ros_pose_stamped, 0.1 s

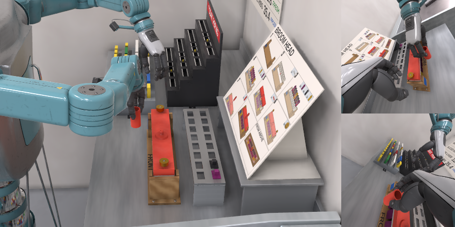R 431 42 157, 1 0 -100, 30 95 0, 23, tips 15 27 124, 24 65 126, 6 65 125. L 487 186 213, 0 0 -100, -62 79 0, 40, tips 15 -19 124, 24 -74 125, 6 -74 125. Base. Camera 461 -1185 899, 5 85 -52, 100 -5 2
right_pose: {position: {x: 0.4308, y: 0.0417, z: 0.1574}, orientation: {x: 0.152, y: 0.988, z: 0.000, w: 0.003}}
right_gripper: {position: 0.0233}
right_thumb: {thumb_x: 0.0149, thumb_y: 0.0267, thumb_z: 0.1243}
right_index: {index_x: 0.0239, index_y: 0.0650, index_z: 0.1256}
right_middle: {middle_x: 0.0062, middle_y: 0.0649, middle_z: 0.1249}
left_pose: {position: {x: 0.4872, y: 0.1861, z: 0.2135}, orientation: {x: -0.328, y: 0.945, z: 0.000, w: 0.002}}
left_gripper: {position: 0.0400}
left_thumb: {thumb_x: 0.0151, thumb_y: -0.0190, thumb_z: 0.1240}
left_index: {index_x: 0.0235, index_y: -0.0742, index_z: 0.1250}
left_middle: {middle_x: 0.0063, middle_y: -0.0738, middle_z: 0.1247}
base: {forward: 0.0000, left: 0.0000, turn_left: 0.000}

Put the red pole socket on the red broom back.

right_pose: {position: {x: 0.4711, y: 0.0130, z: 0.1818}, orientation: {x: 0.083, y: 0.997, z: 0.000, w: 0.003}}
right_gripper: {position: 0.0083}
right_thumb: {thumb_x: 0.0167, thumb_y: 0.0422, thumb_z: 0.1204}
right_index: {index_x: 0.0230, index_y: 0.0551, index_z: 0.1226}
right_middle: {middle_x: 0.0057, middle_y: 0.0594, middle_z: 0.1229}
left_pose: {position: {x: 0.4875, y: 0.1858, z: 0.2132}, orientation: {x: -0.328, y: 0.945, z: 0.000, w: 0.002}}
left_thumb: {thumb_x: 0.0150, thumb_y: -0.0192, thumb_z: 0.1240}
left_index: {index_x: 0.0235, index_y: -0.0734, index_z: 0.1250}
left_middle: {middle_x: 0.0063, middle_y: -0.0739, middle_z: 0.1247}
base: {forward: 0.0000, left: 0.0001, turn_left: 0.000}
